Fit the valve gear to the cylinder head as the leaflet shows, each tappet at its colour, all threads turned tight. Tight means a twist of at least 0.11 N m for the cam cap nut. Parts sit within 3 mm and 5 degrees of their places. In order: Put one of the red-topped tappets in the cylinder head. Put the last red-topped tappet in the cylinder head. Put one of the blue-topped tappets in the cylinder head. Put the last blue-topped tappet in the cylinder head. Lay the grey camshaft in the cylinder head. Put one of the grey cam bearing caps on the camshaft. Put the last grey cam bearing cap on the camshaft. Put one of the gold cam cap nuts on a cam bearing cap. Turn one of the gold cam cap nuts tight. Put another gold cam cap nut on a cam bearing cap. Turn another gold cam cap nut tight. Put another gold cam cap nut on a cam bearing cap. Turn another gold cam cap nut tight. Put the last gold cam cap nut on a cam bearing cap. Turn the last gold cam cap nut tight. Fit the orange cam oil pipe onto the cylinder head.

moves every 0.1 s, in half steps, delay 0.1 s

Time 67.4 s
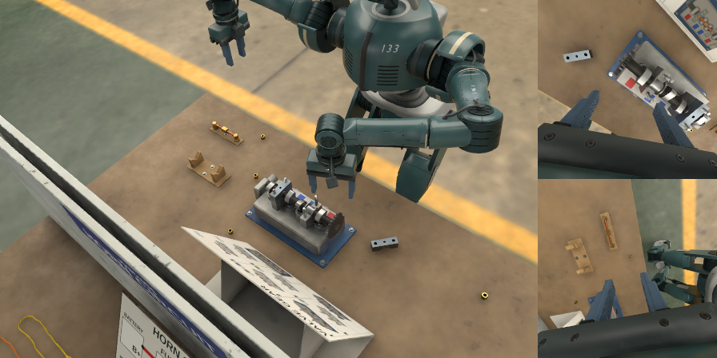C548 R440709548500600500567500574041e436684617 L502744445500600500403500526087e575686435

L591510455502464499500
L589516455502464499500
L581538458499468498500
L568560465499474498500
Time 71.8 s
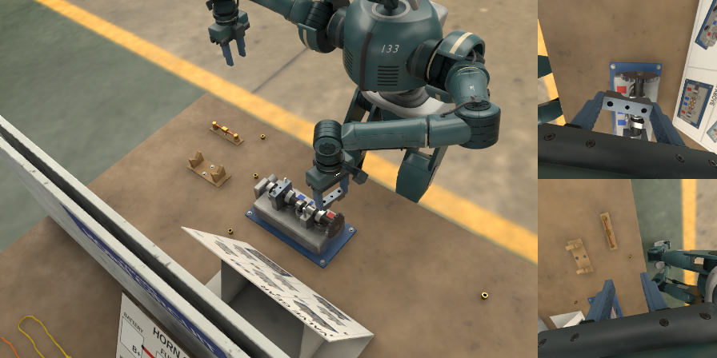C548 R440709548500600500567500574041e436684617 L497744441501600500420501440068e574684436

L437506522498470501500
L455510516500482500500
L476514508
L491510501
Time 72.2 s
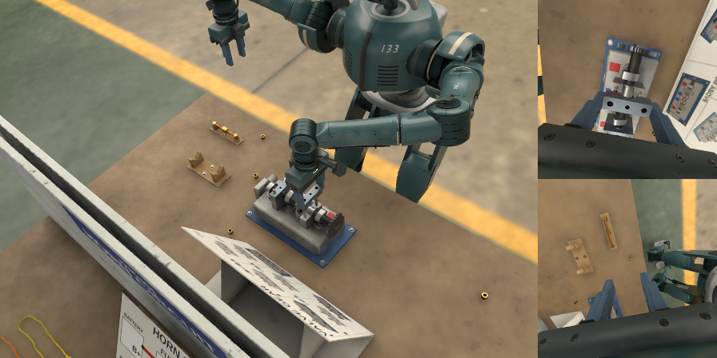C548 R439709548500600500567500574041e436684617 L485746446501600500432501426068e561685439

hold
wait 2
L502502499
L502506499
L501510502
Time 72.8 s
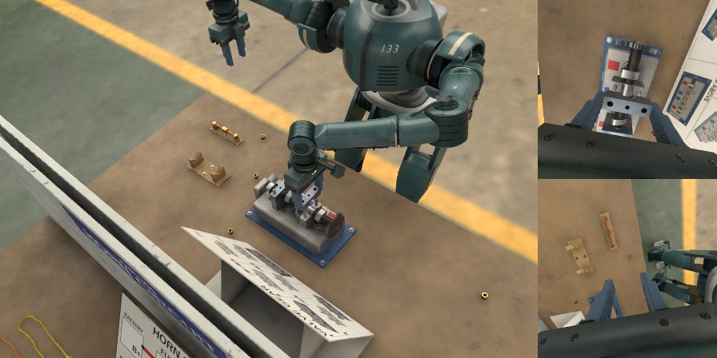C548 R440709548500600500567500574041e436684617 L485747446501600500432501427068e560685439

L501512502
L500512500
L500512500
L500512500
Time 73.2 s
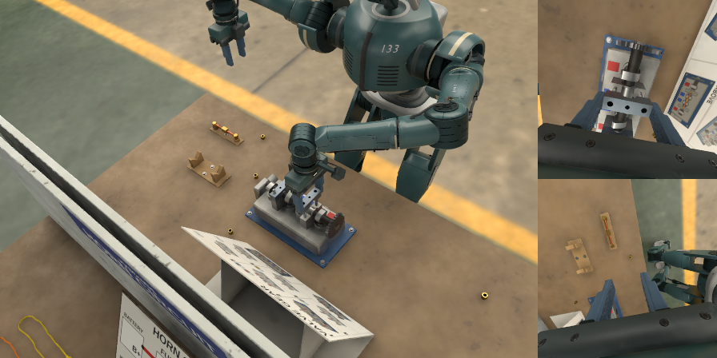C548 R440709548500600500567500574041e436684617 L485749446501600500432501427068e560687439

L500510500
L502510499
L502512499
L500512500
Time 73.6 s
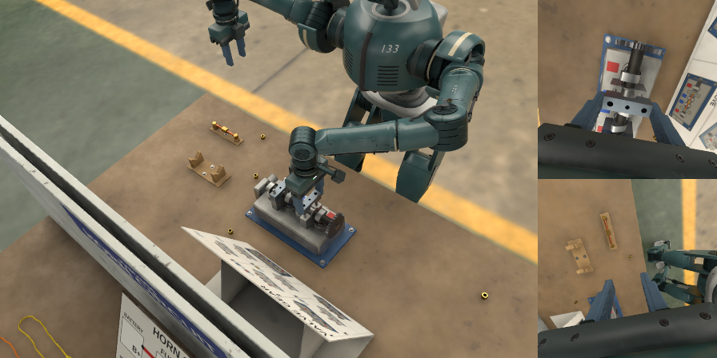C548 R440709548500600500567500574041e436684617 L485752446501600500432500427068e560688439

L500510500e498498501
L500510500
L500510500
L500512500
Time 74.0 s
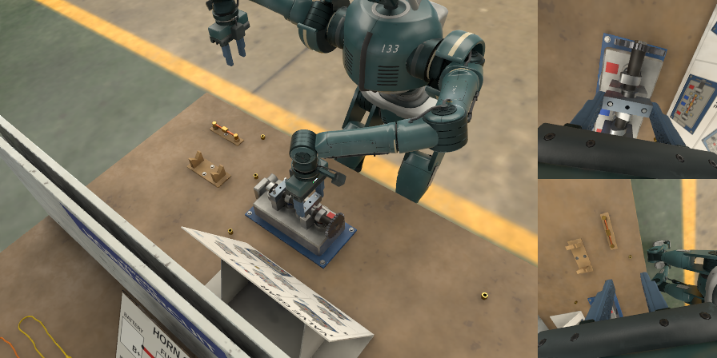C548 R440709548500600500567500574041e436684617 L485754446500600500432501427068e559688439

L500512500
L500512500
L500510500
L500510500
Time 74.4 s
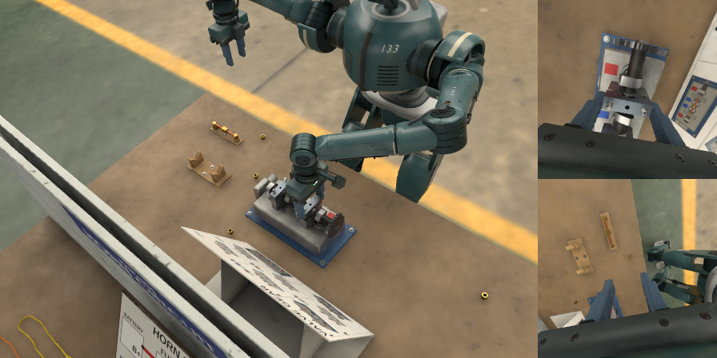C548 R440709548500600500567500574041e436684617 L485757446501600500432501427068e559689439

L500506500
L500502500
hold
hold
L500502500500500500510
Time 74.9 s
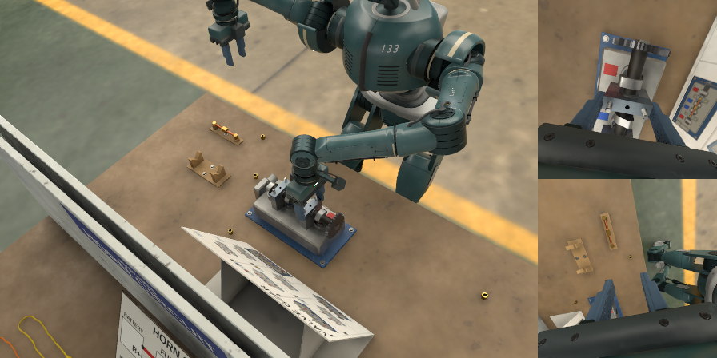C548 R440709548500600500567500574041e436684617 L485758446501600500432501427068e559690438

L500502500500500500508
hold
hold
L500492500
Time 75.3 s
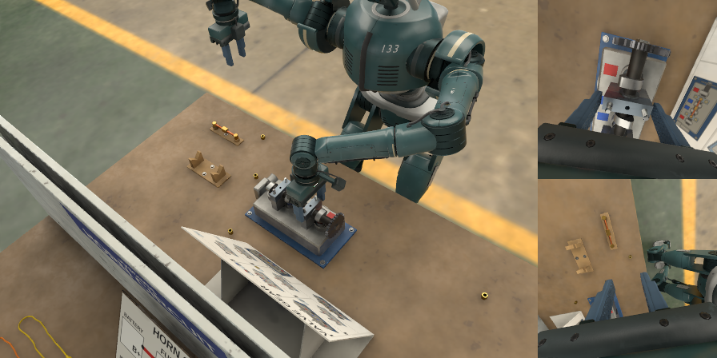C548 R440709548500600500567500574041e436684617 L485758446501600500432501427076e559690438

L500478500
L502456499
L508434497
L520430490500494500460
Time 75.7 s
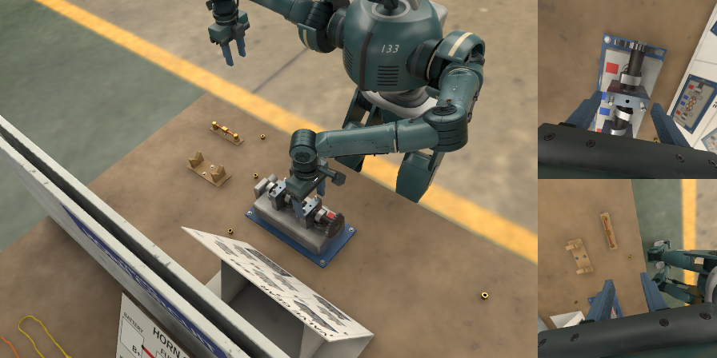C548 R440709548500600500567500574041e436684617 L485751445501600500432501427076e560688439

L537446480500480500460
L549470472500470500460
L552488472500466500500
L552498472500464500500e553492491
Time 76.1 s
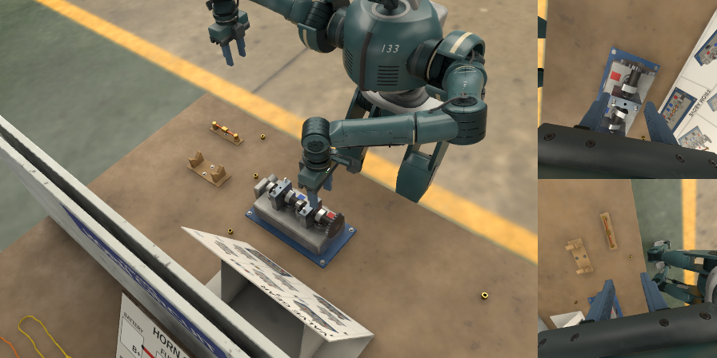C548 R440709548500600500567500574041e436684617 L493741441500600500445500417050e568683438

L552504472500462500500e551494492
L550508471503462500500e551500492
L550512471503462500500
L552514472500462500500
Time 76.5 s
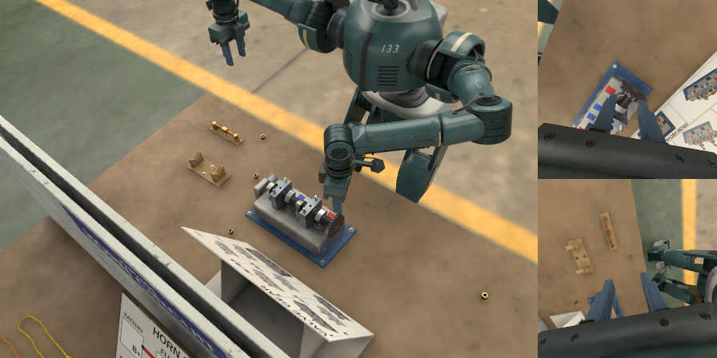C548 R440709548500600500567500574041e436684617 L504742434500600500470500405032e579682436

L552514472500464500500
L552516469500464500500
L552518469502462499500
L550518473502462499500
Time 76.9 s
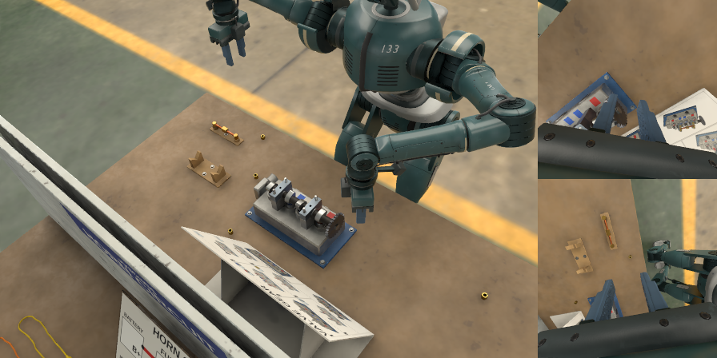C548 R440709548500600500567500574041e436685617 L516746428500600500498500400032e590684434

L552520472500464500500
L550520471500464500500
L550520471500462500500
L550522471500462500500e542506506
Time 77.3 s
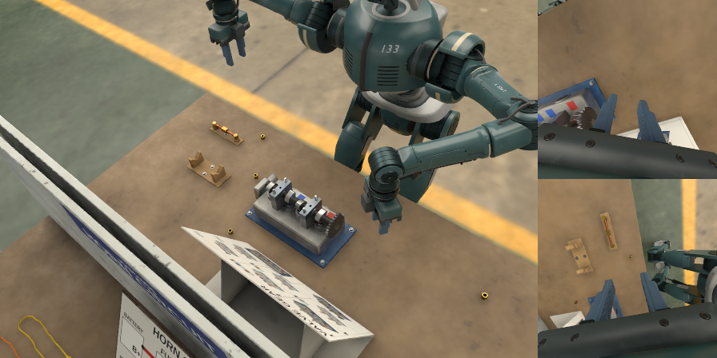C548 R440709548500600500567500574041e436685617 L527750422500600500526500403032e600687434

L553522471500464500500e542510506
L552522472502464499500e542518506
L552524472502462499500e538518507
L550524471500462500500
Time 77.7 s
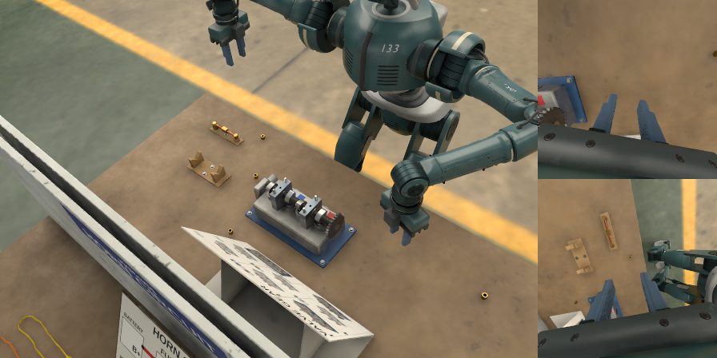C548 R440709548500600500567500574041e436684617 L538755415500600500552501415032e610690436

L550522471500464500500
L553524471500464500500
L550524471500462500500
L552524469500462500500
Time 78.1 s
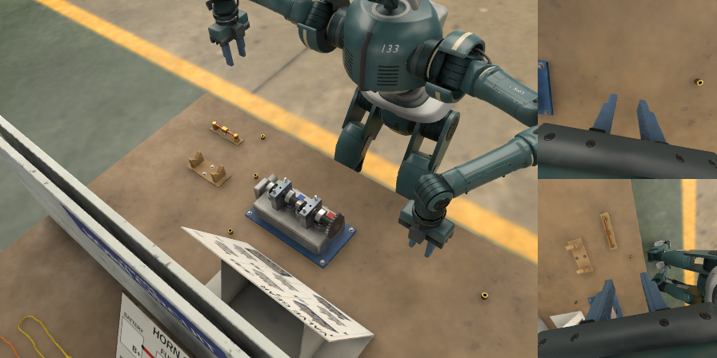C548 R440709548500600500567500574041e436684617 L549760409499600500574501433032e618694438

L552524472500464500500
L553524471500462500500
L550524471500462500500
L550524471500464500500
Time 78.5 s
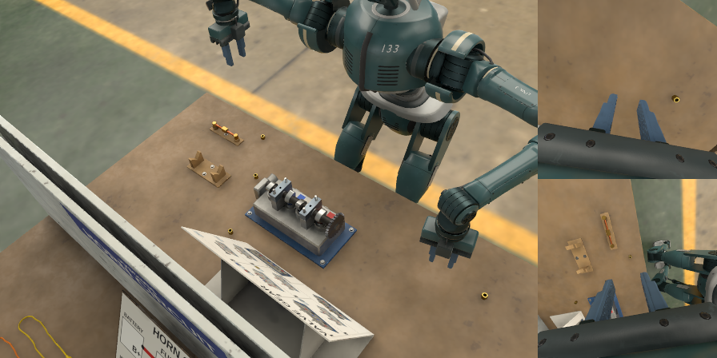C548 R440709548500600500567500574041e436684617 L561765403499600500590501456032e625698441

L550524471500464500500
L550524471502462499500
L552526472502462499500
L553526471500464500500
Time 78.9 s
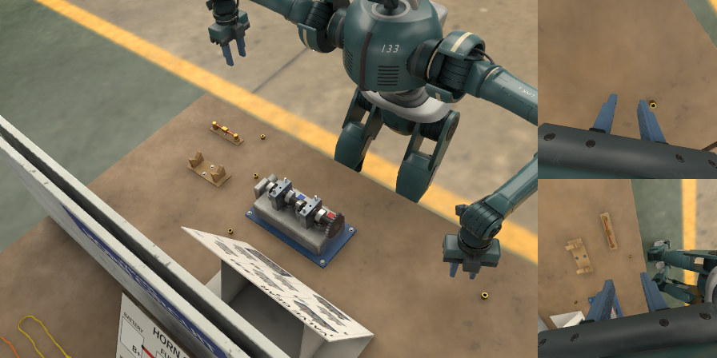C548 R440709548500600500567500574041e436684617 L572770396500600500599500483032e629702443

L550526471500466500500
L543526474500474500500
L530524483499486498500
L516518491
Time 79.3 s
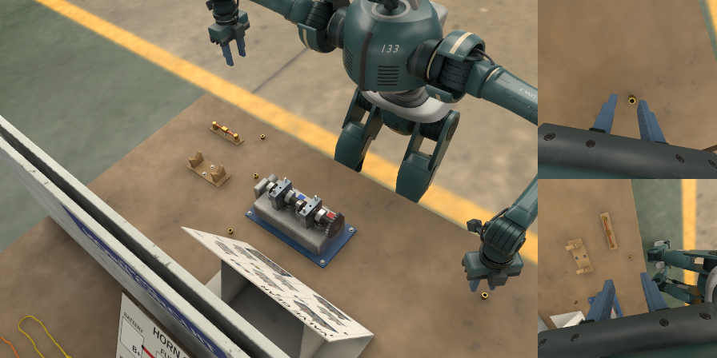C548 R440709548500600500567500574041e436684617 L582776391500600500600500505032e632704444

hold
L502502499
L500500500
hold
L500504500500508500500
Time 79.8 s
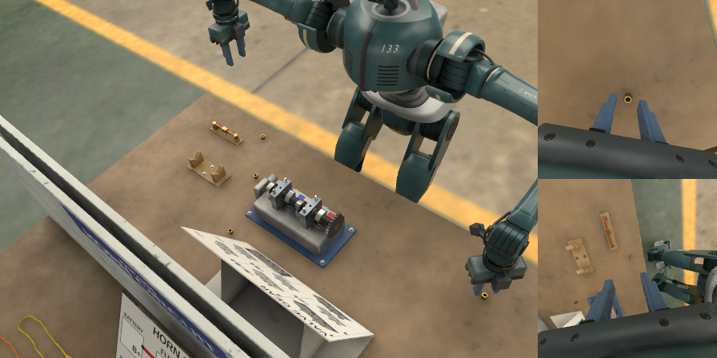C548 R440709548500600500567500574041e436684617 L583778390500600500600500506032e632705445

L502510496500520500500
L502514496500528500500
L502518496500530500500
L502520499500524500500
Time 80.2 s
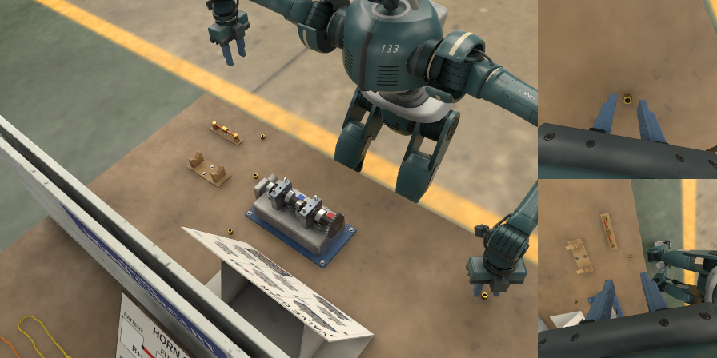C548 R440709548500600500567500574041e436684617 L583780389500600500600500491032e632705444

L500522500500512500500
L500518500500504500500
hold
L500502500
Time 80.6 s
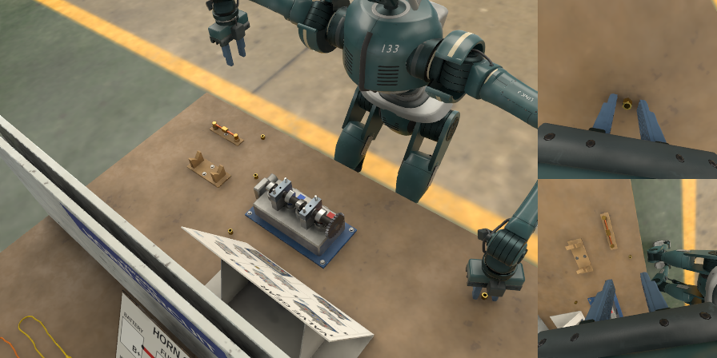C548 R440709548500600500567500574041e436684617 L583784389500600500598500482032e631705443

L500500500498500501468
hold
hold
hold
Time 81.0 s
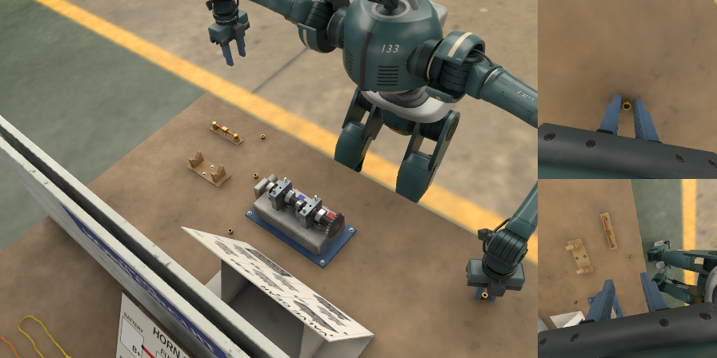C548 R440709548500600500567500574041e436684617 L583784389499600500598500482017e631706444

hold
hold
L500498500
L500486500
L498468501
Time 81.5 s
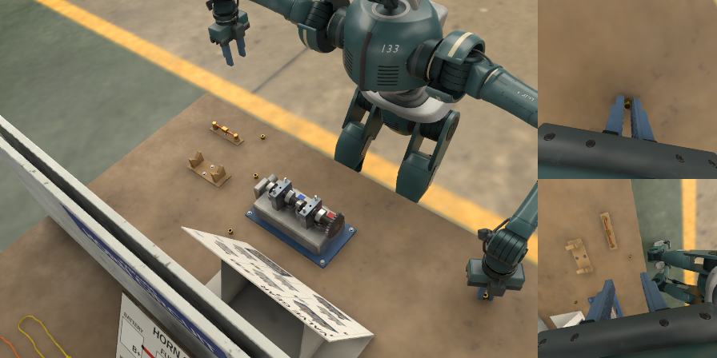C548 R440709548500600500567500574041e436684617 L583784389500600500598500482012e631706444

L488444507500498500500
L475428513502496499500
L452428525502486499500
L429436535502476499500
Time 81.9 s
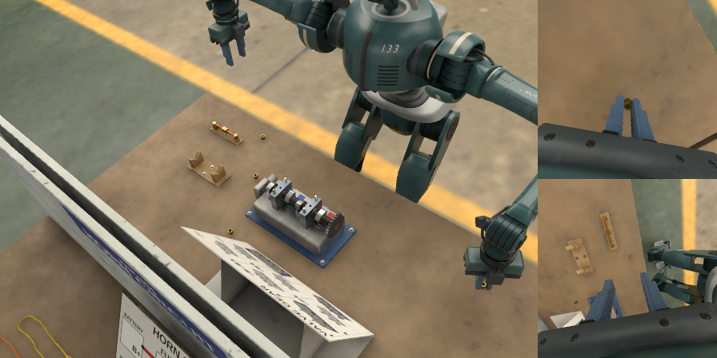C548 R440709548500600500567500574041e436684617 L580771391500600500599500485012e632704445

L415446543501470502500
L410454546501468502500
L408462547503468500500
L408466547503466500500
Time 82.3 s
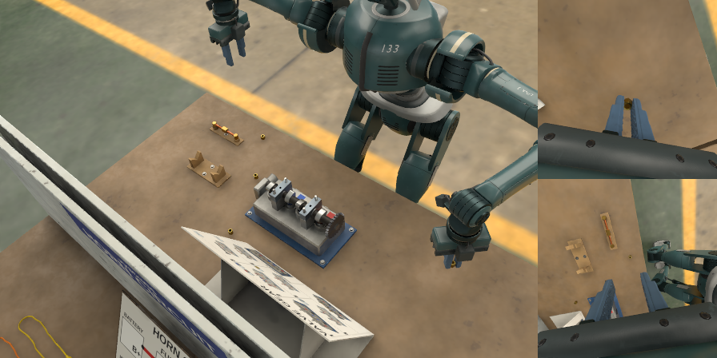C548 R440709548500600500567500574041e436684617 L561760401500600499600500507012e627700441

L405468547500464500500
L404470548500466500500
L404474548503466500500e431470481
L407476548503464500500e428464486
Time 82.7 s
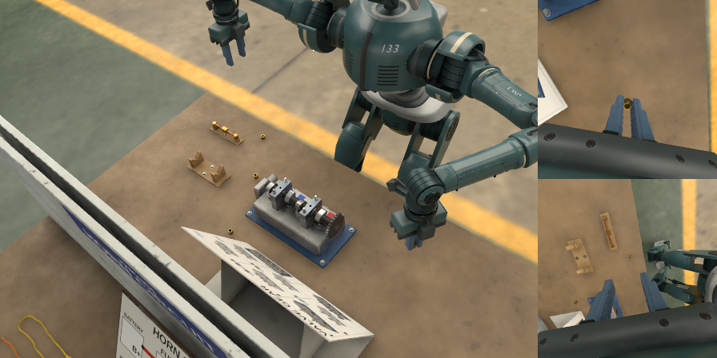C548 R440709548500600500567500574041e436684617 L541753411500600500595500532012e614695436

L405474547501464502500
L405476547500466500500
L404478548500466500500
L404478548501464502500
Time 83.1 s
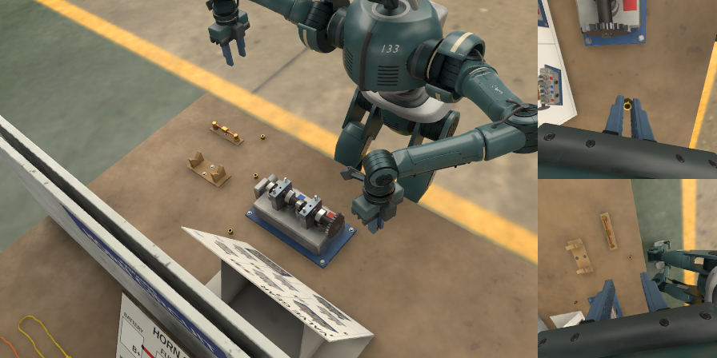C548 R440709548500600500567500574041e436684617 L520748422501600500583500555012e597688434

L404480548501464502500
L404480548500464500500
L404484548500464500500
L404488548501466502500
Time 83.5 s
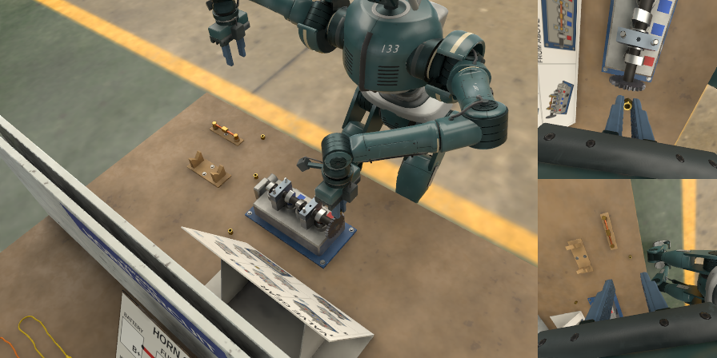C548 R440709548500600500567500574041e436684617 L499744432501600500566500575012e577684435

L413498544500472503500
L426510537498478501500e427496529
L454520521500488500500
L483524507
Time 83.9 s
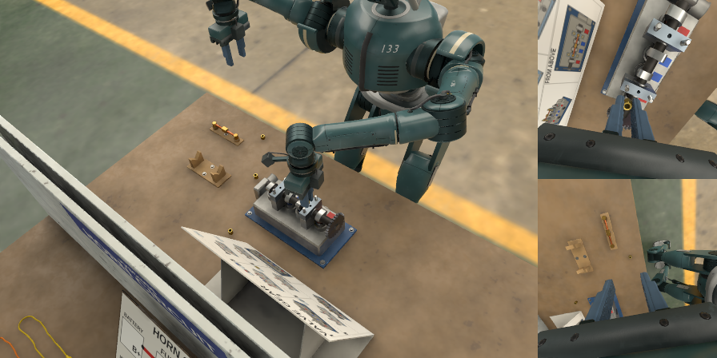C548 R440709548500600500567500574041e436684617 L482745441500600500550500587012e559683441

L498518501
L502508499
hold
hold
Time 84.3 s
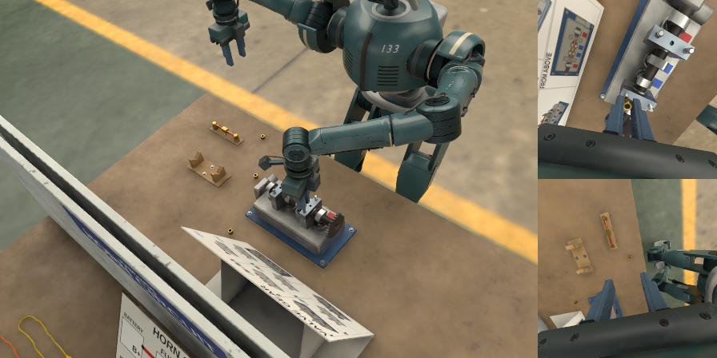C548 R440709548500600500567500574041e436684617 L481748442500600500549500587012e556684441

hold
L499504498
L499508498
L500512497
L500512497
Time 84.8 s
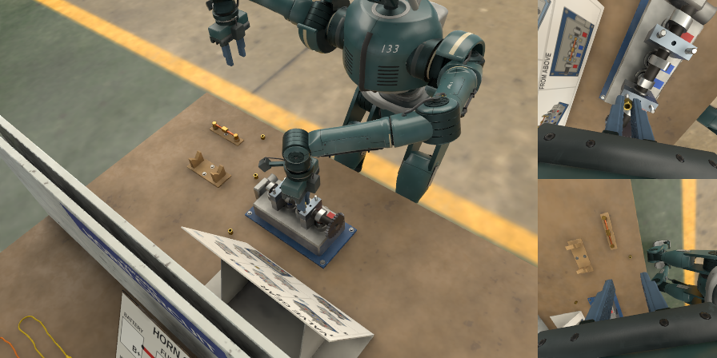C548 R440709548500600500567500574041e436684617 L481749441500600500550500587012e556685441

L499510498
L500510500
L500512500
L500512500500498500500
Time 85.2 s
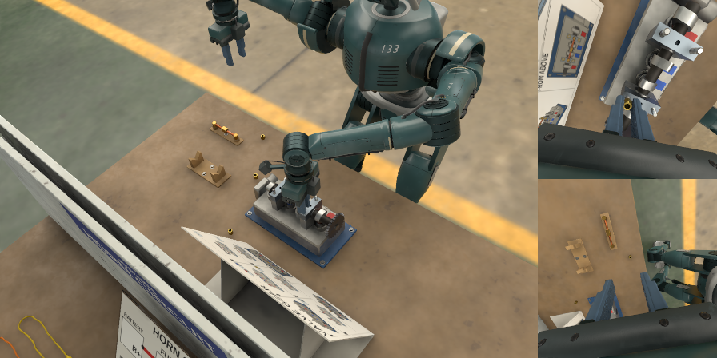C548 R440709548500600500567500574041e436684617 L481751441500600500550500587012e556686441

L500512500
L500512500
L500500500
hold
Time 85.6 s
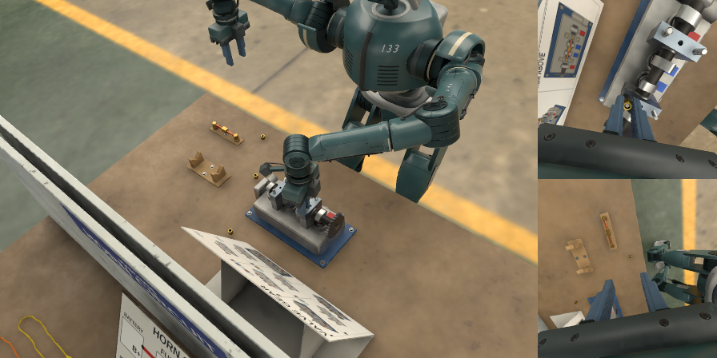C548 R440709548500600500567500574041e436684617 L481753441500600500549500587012e556687441

hold
hold
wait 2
L502500499498546501500
L502500499498592501500
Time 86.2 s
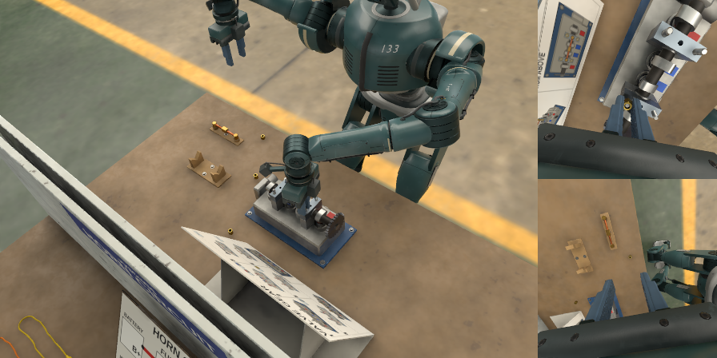C548 R440709548500600500567500574041e436684617 L481753441500600500549500587012e556687441

L502500499497608500500
L502500499497610500500
L502500499497610500500
L502500499497610500500
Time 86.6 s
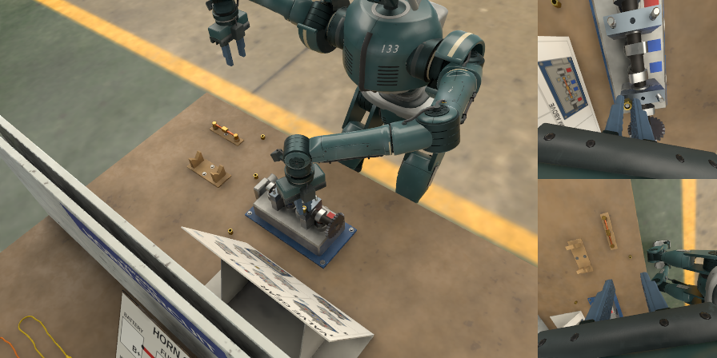C548 R440709548500600500567500574041e436684617 L481753441500600501595500532012e556689440

L502500499497610500500
L500500500497610500500
L500500500497608500500
L500500500498610501500e502502499
